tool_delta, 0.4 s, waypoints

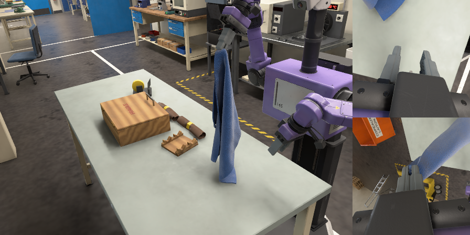R 133 264 943, -51 79 -34, 70 61 37, 4. L 311 605 817, -33 90 29, 83 13 55, 37. Base. Camera 1644, -4 48 87, 100 8 0

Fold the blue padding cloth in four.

R500500499500500500496 L500500500 B500500500
